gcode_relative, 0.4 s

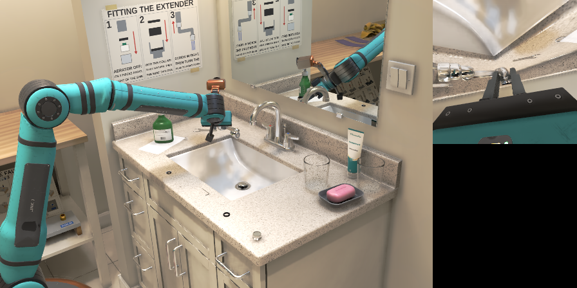R 581 652 69, -7 78 -62, -100 -9 0, 23. Base. Camera 927 -971 733, -20 89 -41, 98 19 -6

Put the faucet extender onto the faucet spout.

G91 G1 X53.0 Y-57.2 Z4.2 A-0.3 B0.2 C-16.4 S0.0
